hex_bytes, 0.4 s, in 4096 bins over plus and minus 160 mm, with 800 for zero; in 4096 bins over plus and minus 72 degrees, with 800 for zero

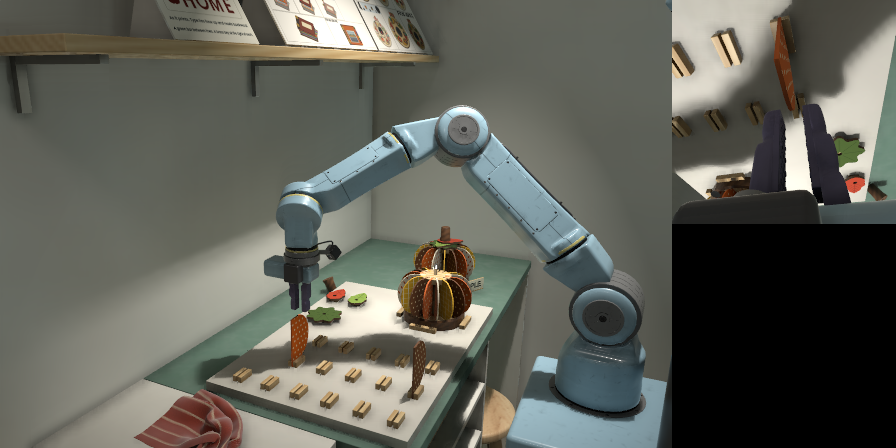R -65 445 1051, 1 100 1, -89 0 46, 13. Base. Camera 581, 0 26 97, 100 0 0

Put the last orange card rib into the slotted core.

8057FF89C800800800D1C800800800
